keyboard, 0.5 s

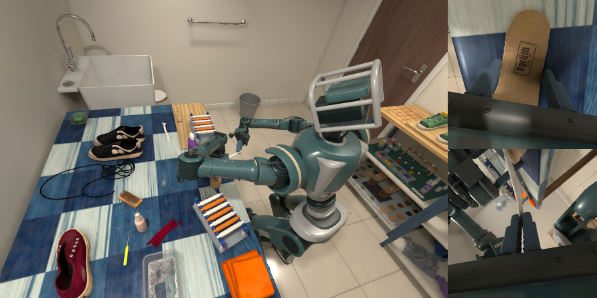R 159 778 804, -20 22 -95, 45 88 11, 5. L 41 839 678, -1 97 -26, -100 0 2, 61. Base. Camera 1594, 7 69 72, 100 -10 0

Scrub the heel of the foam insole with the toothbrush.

R> a7 f3 s1 x5 L> x5
